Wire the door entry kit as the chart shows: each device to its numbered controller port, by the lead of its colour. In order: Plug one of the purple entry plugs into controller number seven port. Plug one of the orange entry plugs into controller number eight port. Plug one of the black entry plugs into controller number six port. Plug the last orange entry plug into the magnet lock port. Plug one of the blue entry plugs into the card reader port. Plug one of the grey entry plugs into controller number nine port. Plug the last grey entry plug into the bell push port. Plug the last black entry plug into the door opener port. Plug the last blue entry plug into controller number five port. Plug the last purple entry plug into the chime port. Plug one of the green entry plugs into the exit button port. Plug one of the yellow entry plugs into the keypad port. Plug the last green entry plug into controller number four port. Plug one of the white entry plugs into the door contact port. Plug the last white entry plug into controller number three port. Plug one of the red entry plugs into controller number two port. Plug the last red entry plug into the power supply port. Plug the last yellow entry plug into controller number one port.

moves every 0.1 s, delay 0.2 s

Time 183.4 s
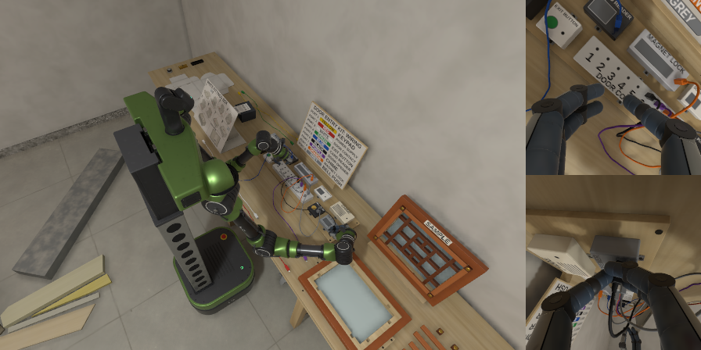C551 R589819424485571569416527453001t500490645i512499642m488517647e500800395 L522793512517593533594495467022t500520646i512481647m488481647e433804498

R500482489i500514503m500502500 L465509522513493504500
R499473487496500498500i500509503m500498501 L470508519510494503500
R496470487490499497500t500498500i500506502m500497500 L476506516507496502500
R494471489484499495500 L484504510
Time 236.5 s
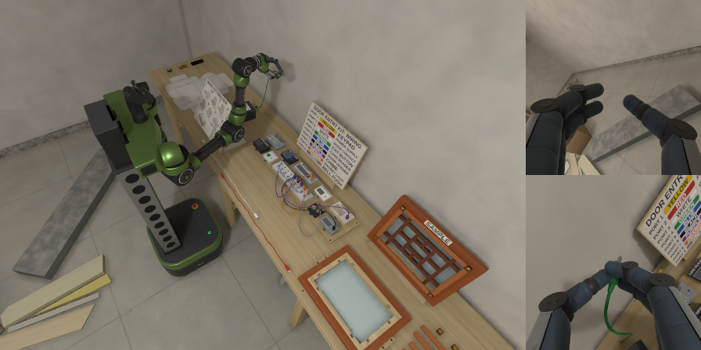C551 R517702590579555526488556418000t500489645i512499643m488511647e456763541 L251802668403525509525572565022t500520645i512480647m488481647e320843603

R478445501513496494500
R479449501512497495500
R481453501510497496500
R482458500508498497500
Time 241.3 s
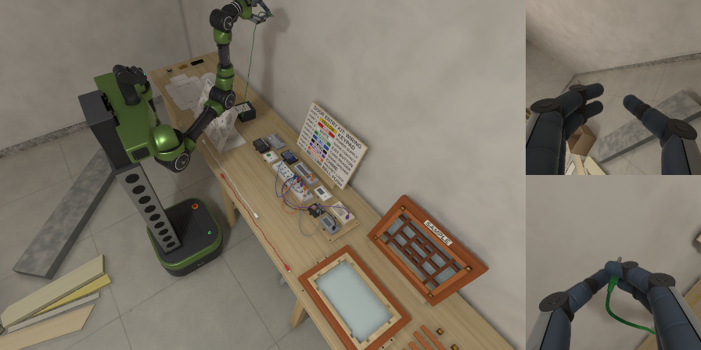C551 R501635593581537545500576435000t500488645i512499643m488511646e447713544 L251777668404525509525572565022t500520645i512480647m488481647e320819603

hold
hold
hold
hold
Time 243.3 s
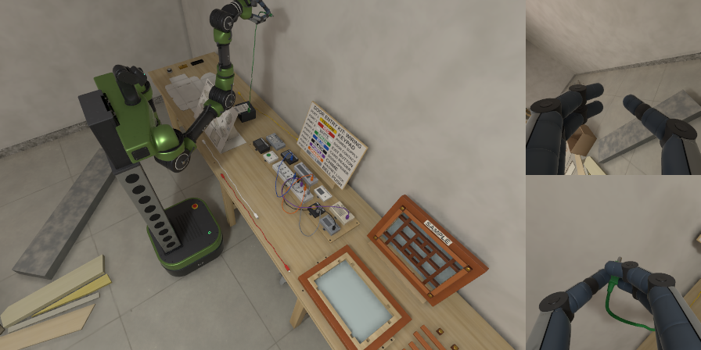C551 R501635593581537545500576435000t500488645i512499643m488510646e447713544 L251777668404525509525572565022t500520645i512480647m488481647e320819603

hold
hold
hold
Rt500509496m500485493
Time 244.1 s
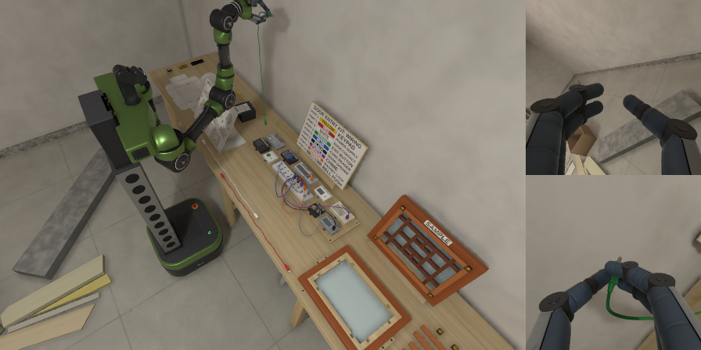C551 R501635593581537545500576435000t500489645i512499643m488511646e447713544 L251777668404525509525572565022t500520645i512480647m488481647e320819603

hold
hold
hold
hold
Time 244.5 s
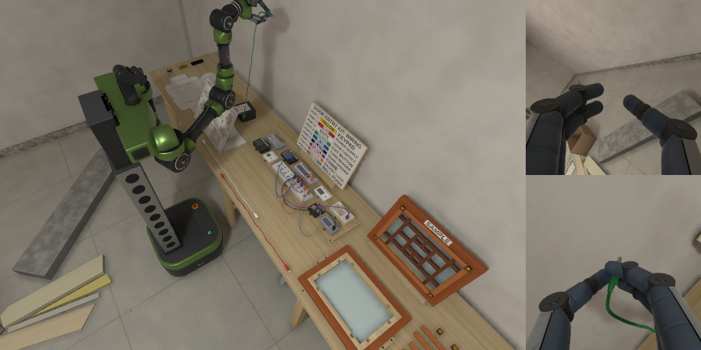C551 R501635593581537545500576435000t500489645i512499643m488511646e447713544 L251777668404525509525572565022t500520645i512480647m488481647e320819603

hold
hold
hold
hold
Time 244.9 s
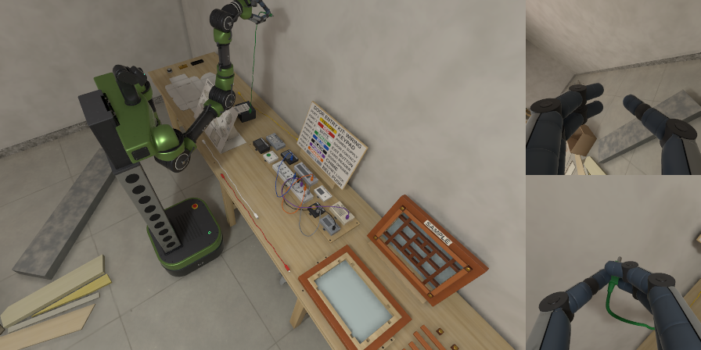C551 R501635593581537545500576435000t500489645i512499643m488511646e447713544 L251777668404525509525572565022t500520645i512480647m488481647e320819603

R500499496
R500499494
R500499490
R500499487
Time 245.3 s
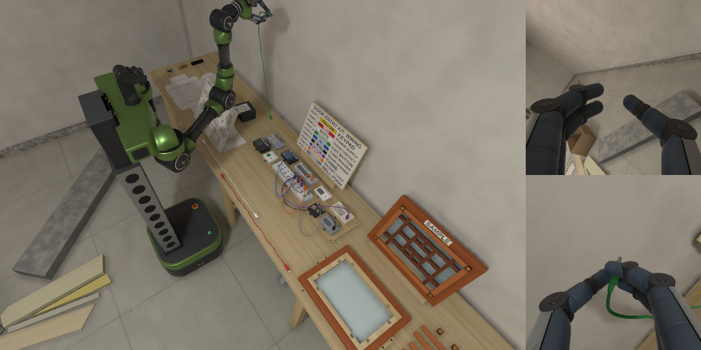C551 R501635592581537545500576435000t500489645i512499643m488511646e448713544 L251777668404525509525572565022t500520645i512480647m488481647e320819603

R499498483
R499498479
R497499474501500500500
R495499470502501500500
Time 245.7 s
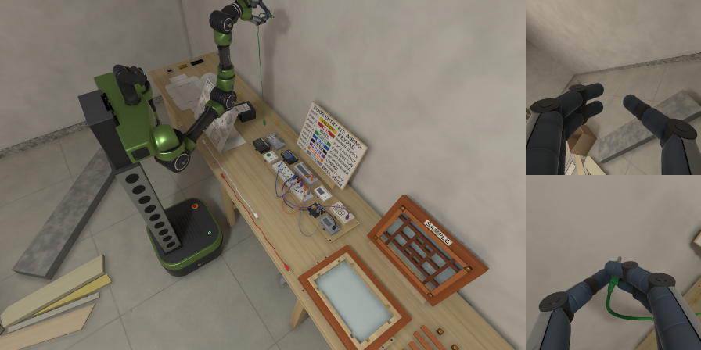C551 R501635588581537545501576435000t500489645i512499643m488511646e450713543 L251777668404525509525572565022t500520645i512480647m488481647e320819603

R492500465504501500500
R489501462505500499500
R485503459506500499500
R483505457506499499500t500509496i500498499m500484493
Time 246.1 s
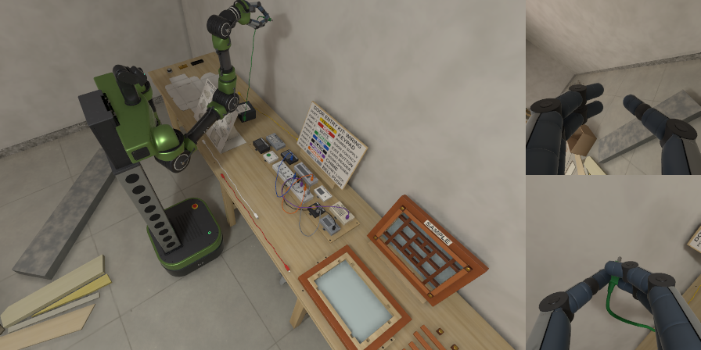C551 R499635577582535546501579438000t500489645i512499643m488511646e453715541 L251777668404525509525572565022t500520645i512480647m488481647e320819603

R480509455506498499500t500512495i500496498m500482492
R479513454506497498500t500514493i500494497m500480490
R479518454505496498500t500517492i500493496m500478489
R479522455505495499500t500519490i500492495m500476487
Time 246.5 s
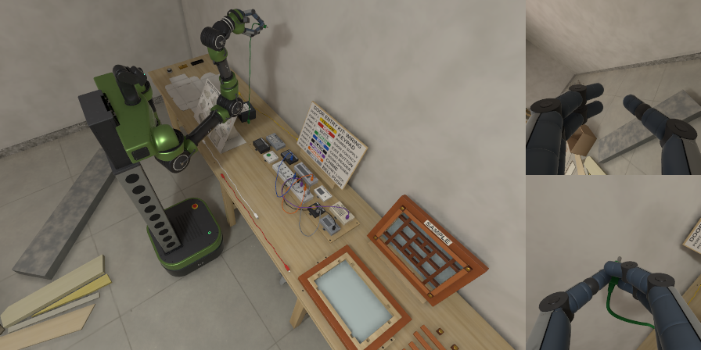C551 R492638564582530550504583444000t500489645i512498642m488511647e458720537 L251777668404525509525572565022t500520645i512480647m488481647e320819603

R480528457504495499500t500521489i500491494m500474485
R482532460502494500500i500492495
R484536463499494501500t500520490m500473486
R487540465497494502500
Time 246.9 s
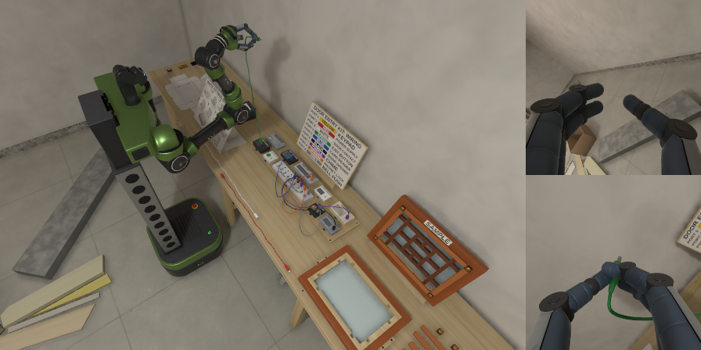C551 R486647550579525556509586449000t500490644i512496641m488511647e467727530 L251777668404525509525572565022t500520645i512480647m488481647e320819603

R490544468494495502500
R494547471491495502500
R499550473489496502500
R504553474488497502500
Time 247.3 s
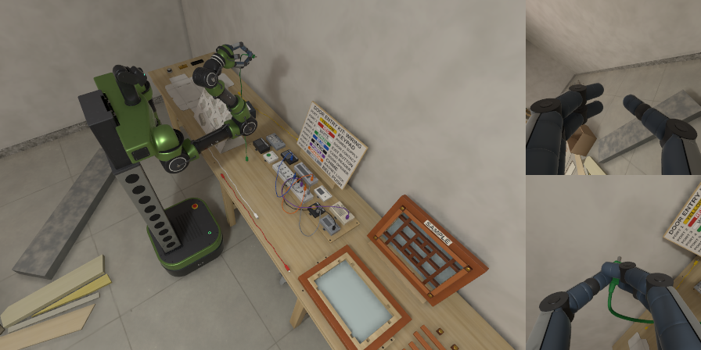C551 R482661539575529559511583445000t500490644i512496641m488511647e477735518 L251777668404525509525572565022t500520645i512480647m488481647e320819603

R510556475488498503500
R515558476489498505500
R519558476490498507500
R522558476491498509500
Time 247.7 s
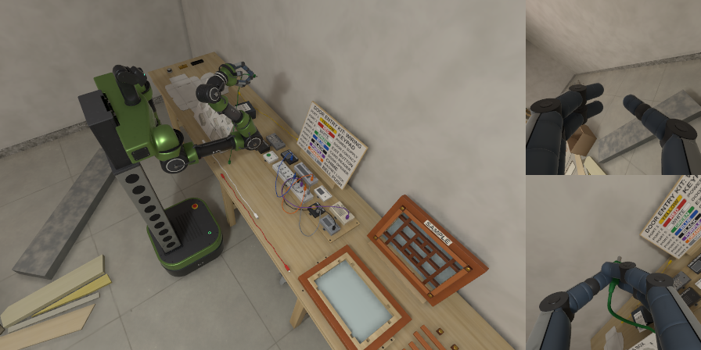C551 R485680532573539556511575435000t500490644i512496641m488511647e483747503 L251777668404525509525572565022t500520645i512480647m488481647e320819603

R524558476491498511500
R525558476492497512500m500472485
R525558476492497514500t500517492i500494497m500474486
R525557476493497515500t500511496i500498499m500478489
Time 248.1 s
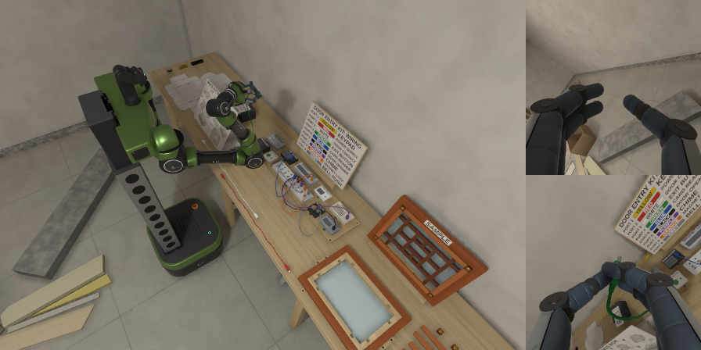C551 R492700524566552553504569427000t500490644i512496641m488511647e484763487 L251777668404525509525572565022t500520645i512480647m488481647e320819603

R525557477494497517500t500505499i500502502m500483492
R525557478495496519500
R524558481497496521500
R523559485498495522500t500508497
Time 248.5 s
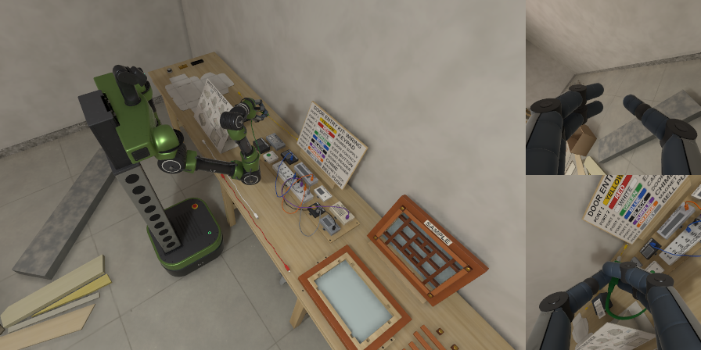C551 R501720517553568551495563422000t500488645i512498643m488510647e480778475 L251777668404525509525572565022t500520645i512480647m488481647e320819603

R520560492499495523500
R517560499499494523500
R513558509499494524500
R510556516499494523500
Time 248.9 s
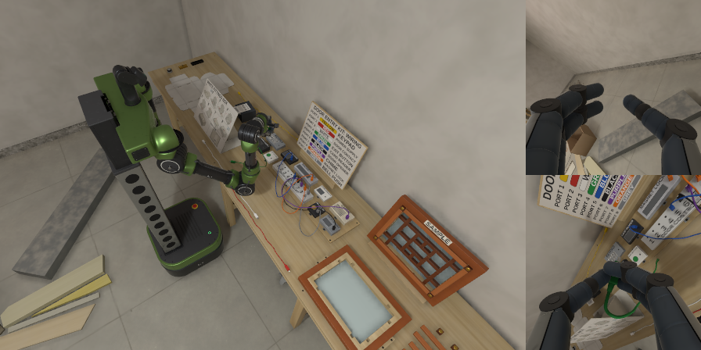C551 R508740514530580552483559421000t500488645i512498643m488510646e473791470 L251777668403525509525572565022t500520645i512480647m488481647e320819603

R507555524500493523500
R506554529500492523500
R506555533499491522500
R506556535499491522500
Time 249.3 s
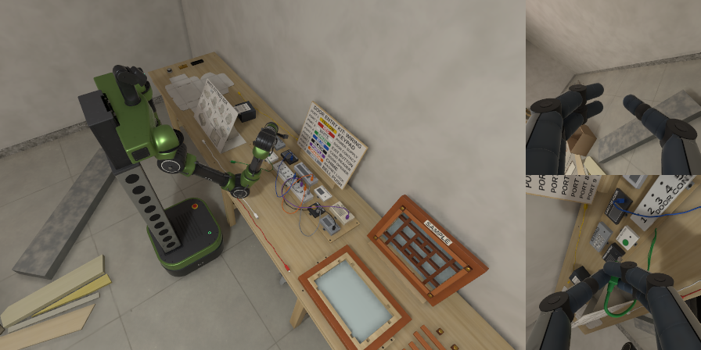C551 R510759521503584553475552419000t500488645i512498643m488510646e466799473 L251777668404525509525572565022t500520645i512480647m488481647e320819603

R505557535499491521500t500511495i500498498m500482491
R504558535499492521500t500514493i500496497m500481490
R504560533499492520500t500516492i500495497m500479489
R503561531498493519500t500518491i500494496m500476487
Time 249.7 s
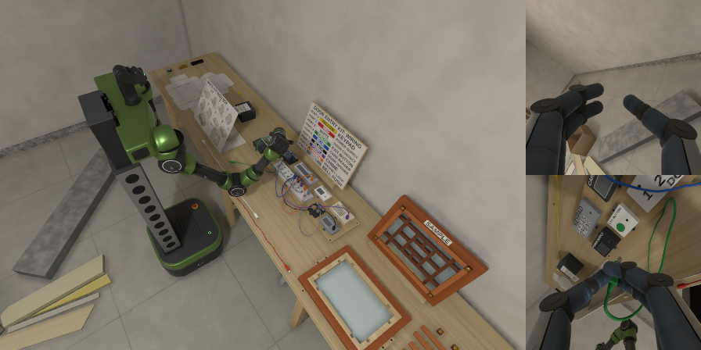C551 R512778533476583551471544415000t500489645i512497642m488510646e462803479 L251777668404525509525572565022t500520645i512480647m488481647e320819603

R502559526498494517500t500520490i500492496m500474486
R502556520498496515500t500521489i500492495m500473485
R501550514498497513500
R501545509498499510500
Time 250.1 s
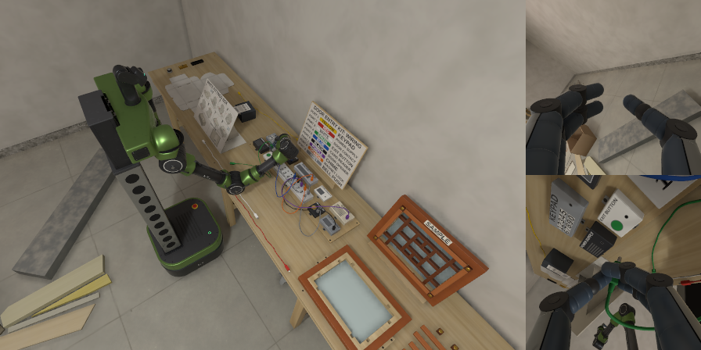C551 R512798543455576547469536412000t500490644i512495641m488510646e459805483 L251777668404525509525572565022t500520645i512480647m488481647e320819603

R500537505498500508500
R500530503499500506500t500518491i500494497m500475486
R500519501t500512495i500499500m500479490
Rt500506498i500503502m500483492
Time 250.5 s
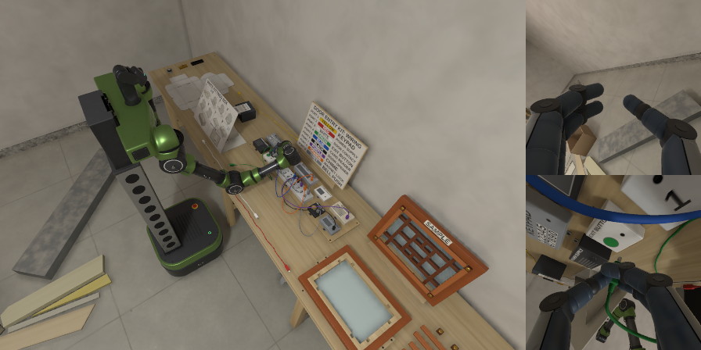C551 R513812545446571544467530411000t500490644i512495641m488511646e458806484 L251777668404525509525572565022t500520645i512480647m488481647e320819603

hold
hold
Rt500508497m500484493
hold
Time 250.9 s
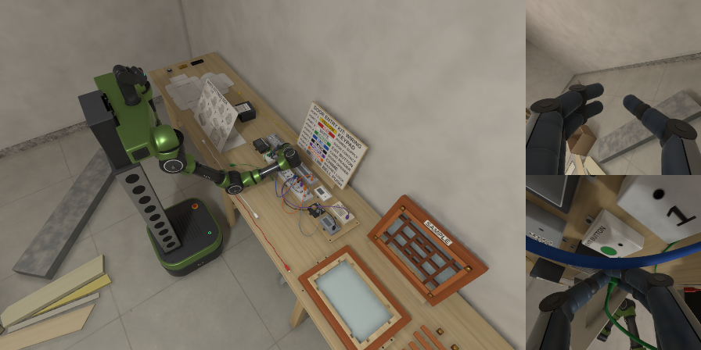C551 R513814546445571544467530411000t500488645i512497642m488510646e458806484 L251777668404525509525572565022t500520645i512480647m488481647e320819603

hold
hold
R499499500
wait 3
R500503499
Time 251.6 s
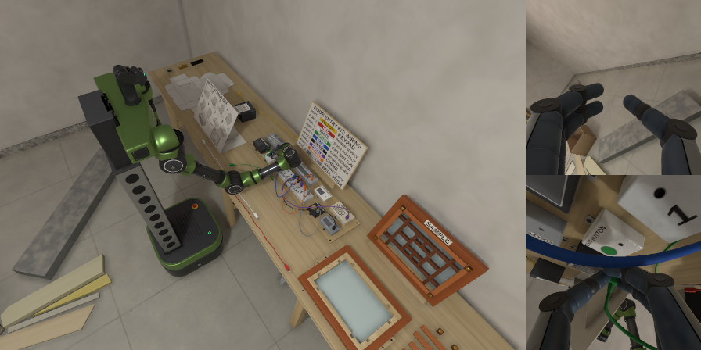C551 R512814546445571544466530411000t500488645i512497643m488510646e458806484 L251777668404525509525572565022t500520645i512480647m488481647e320819603

R501507499501500499500
R500509499
R500509499
R499509499
R499508499
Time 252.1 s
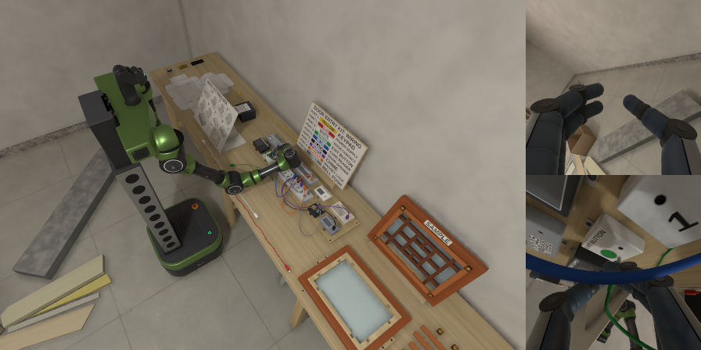C551 R513817546445571545467531411000t500488645i512497643m488510646e457806484 L251777668404525509525572565022t500520645i512480647m488481647e320819603

R499508499
R499507499
R499508499t500510496i500500499m500483492
R498510499t500513494i500498498m500482491
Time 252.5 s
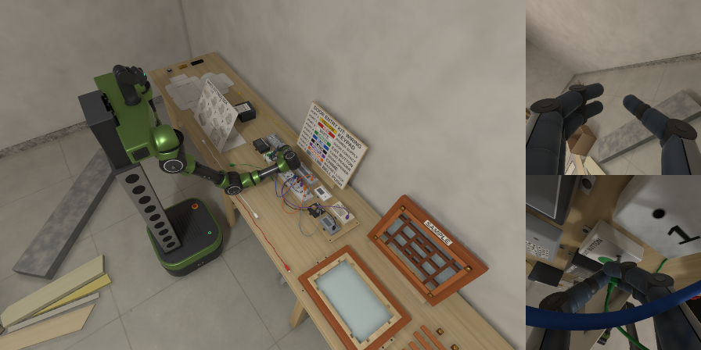C551 R513819546446571545467531411000t500488645i512497643m488510646e456807484 L251777668404525509525572565022t500520645i512480647m488481647e320819603

R498510500t500516493i500496498m500481491
R498510499t500519491i500494497m500479489
R498510499t500521490i500493497m500477488
R497510499t500523488i500492496m500476487
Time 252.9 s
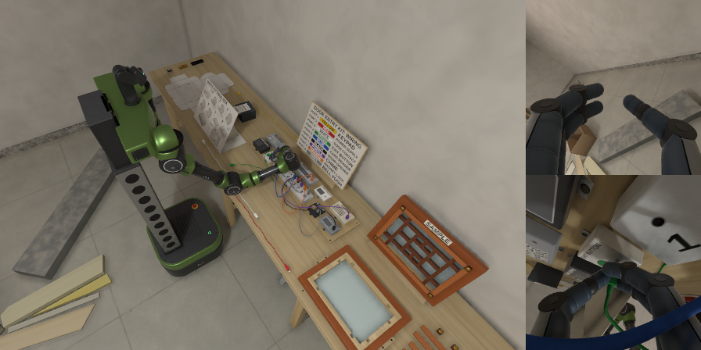C551 R513821546446571545467531411000t500488645i512496641m488509646e456807484 L251777668404525509525572565022t500520645i512480647m488481647e320819603

R497509500
R497508499
hold
R497508499
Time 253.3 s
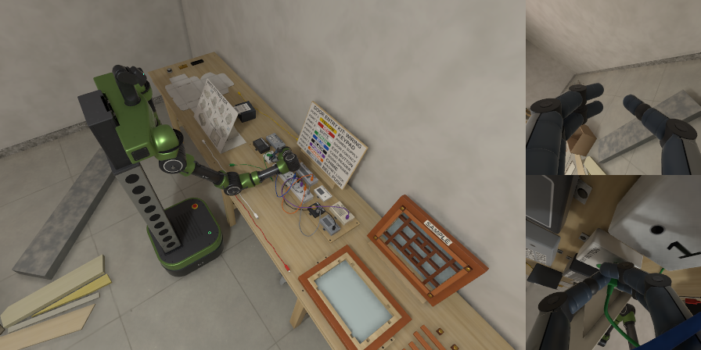C551 R513822546446571545467532411000t500489644i512494641m488509646e456807483 L251777668404525509525572565022t500520645i512480647m488481647e320819603

Rt500525486m500479490
hold
R497504500
R498501499
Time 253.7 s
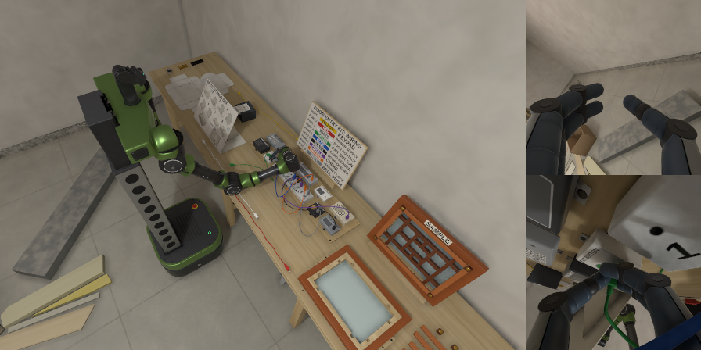C551 R513822546446571546467532411000t500489644i512494641m488509646e456807483 L251777668404525509525572565022t500520645i512480647m488481647e320819603

R499498499
R499496499
R499496499
hold
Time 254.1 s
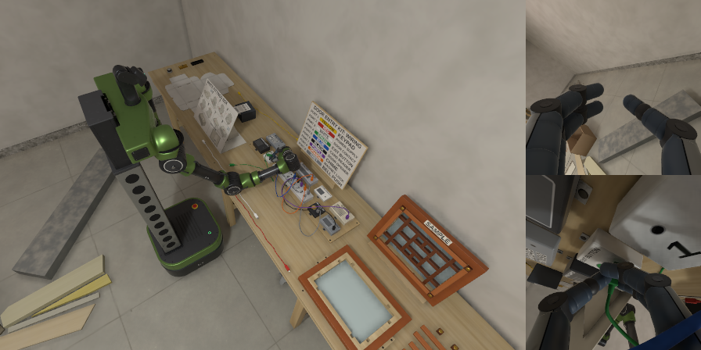C551 R513821546446571545467531411000t500490644i512494641m488510646e456807484 L251777668403525509525572565022t500520645i512480647m488481647e320819603

Rt500521489i500496497m500478490
Rt500522487i500494496m500476488
Rm500475488
hold
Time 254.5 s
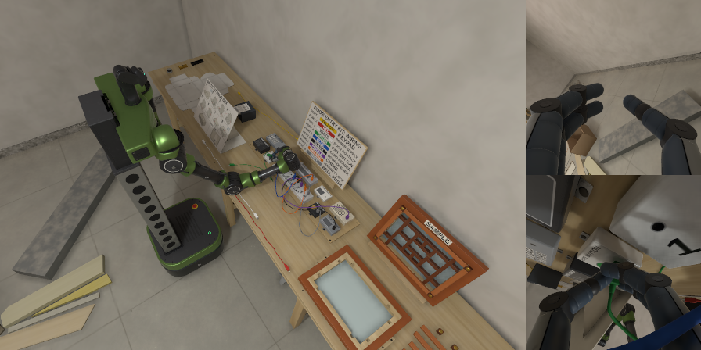C551 R513821546446571545467531411000t500490644i512495641m488511647e456807484 L251777668403525509525572565022t500520645i512480647m488481647e320819603

Rt500522488
Rt500515493i500496498m500483493
Rt500503499i500499500m500496499
R500499499t500499500i500501500m500501500
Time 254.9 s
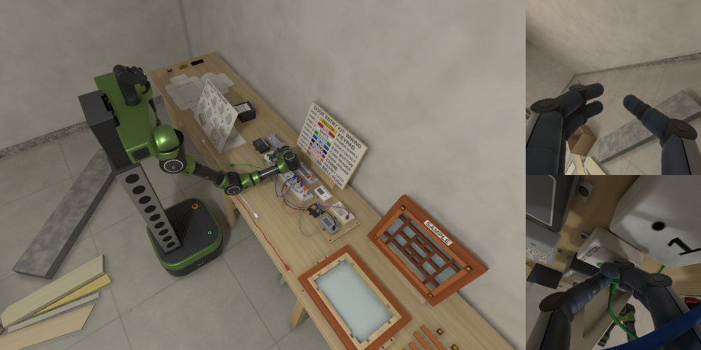C551 R513821546446571545467531411000t500491644i512495641m488512647e456807484 L251777668403525509525572565022t500520645i512480647m488481647e320819603

Rt500498500i500502500m500502500
Rt500497499i500504500m500503499
Rt500495500i500508501m500505499
Rt500493501i500517504m500506499
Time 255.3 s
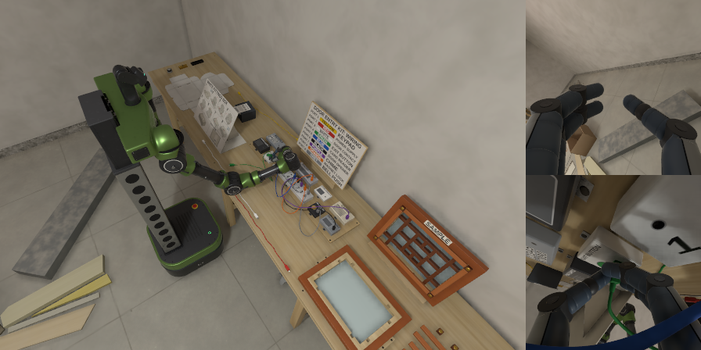C551 R513821546446571545467531411001t500488644i512496641m488514648e456807484 L251777668404525509525572565022t500520645i512480647m488481647e320819603

Ri500517504
Ri500514504m500502500
hold
Ri500505502
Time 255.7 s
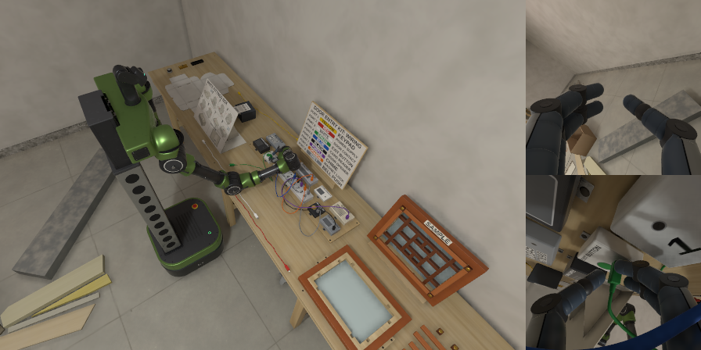C551 R513821546446571545467531411018t500481645i512514645m488520647e456807484 L251777668403525509525572565022t500520645i512480647m488481647e320819603

Rt500499501m500499500
R499500499i500504501
R499501499t500499500i500505501
R500498498
R504490495i500506502
R510479493499500499500i500506502
R516466494497501497500i500502501
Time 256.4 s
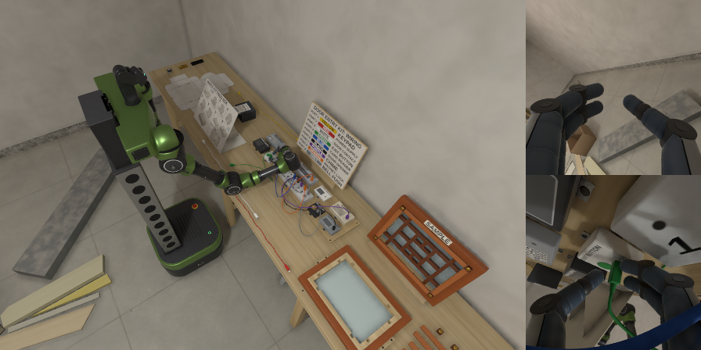C551 R513821546446571545467531411021t500480645i512518646m488519647e456807484 L251777668404525509525572565022t500520645i512480647m488481647e320819603

R519457498494501493500i500499499
R520451506490502489500i500498499
R520449514486503485500i500498499
R518451520484504483500
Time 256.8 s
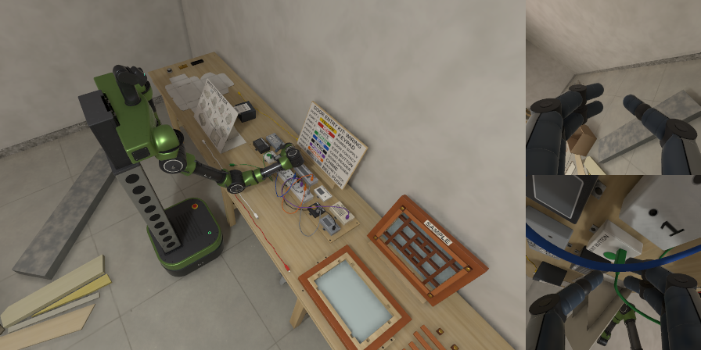C551 R518810544449575542467528410023t500480645i512521647m488519647e463800485 L251777668403525509525572565022t500520645i512480647m488481647e320819603

R516455522483504482500i500499500
R515459523483503483500
R514461522483503482500
R514462522483503482500
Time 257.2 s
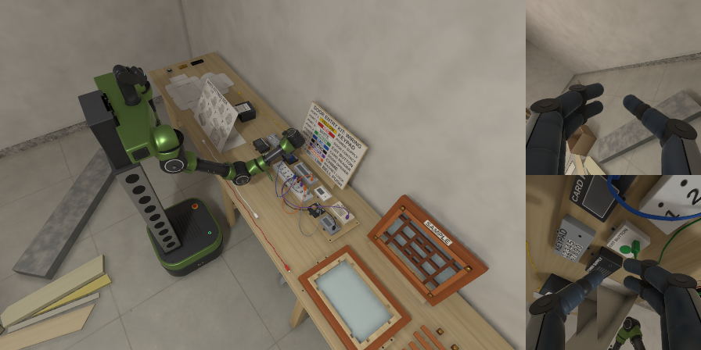C551 R525795551466590528468517407022t500480645i512519646m488519647e469790495 L251777668403525509525572565022t500520645i512480647m488481647e320819603

R513462522484504482500
R514462523484504482500
R514462523484503483500
R514462522484503483500
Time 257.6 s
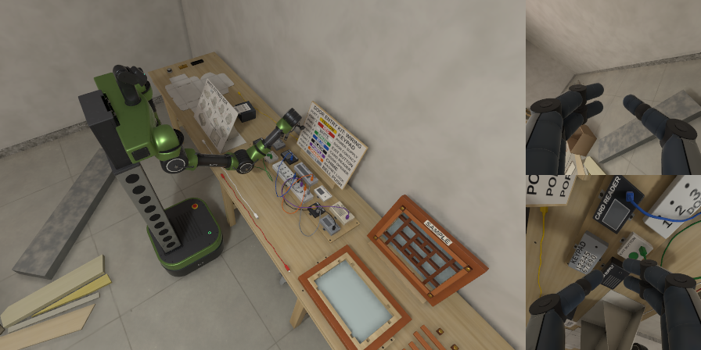C551 R530782558486598511467506406022t500480645i512519647m488519647e471779506 L251777668403525509525572565022t500520645i512480647m488481647e320819603

R513463521485503485500
R513465520487503486500
R512468519490502488500
R511472516492501491500
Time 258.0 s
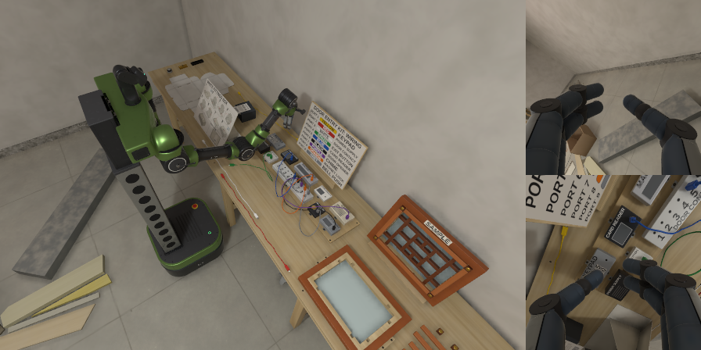C551 R536770566504600493463495407022t500480645i512519647m488519647e471766518 L251777668404525509525572565022t500520645i512480647m488481647e320819603

R509477512495501493500
R505486507
hold
hold
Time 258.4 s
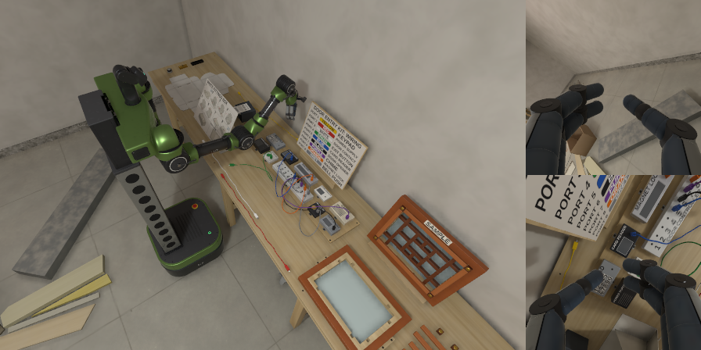C551 R540761571514598484461490408022t500480645i512519647m488519647e470757523 L251777668404525509525572565022t500520645i512480647m488481647e320819603

R500499498
hold
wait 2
B500502500
B500511500
